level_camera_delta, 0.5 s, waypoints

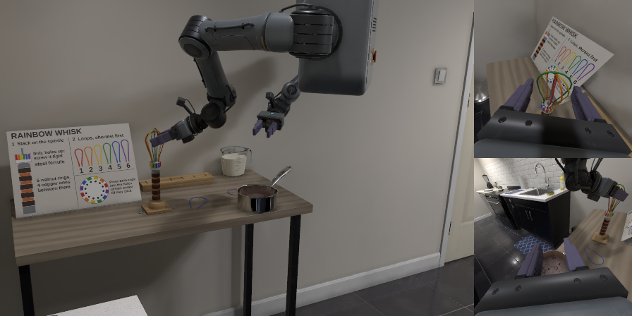R 98 361 1692, -38 29 -88, -92 -7 38, 43. L -258 362 1550, -90 42 13, 14 0 99, 75. Base. Camera 617, 0 26 96, 100 -2 0

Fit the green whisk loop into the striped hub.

R500500500502501499500 L492486500500500500501 B500500500
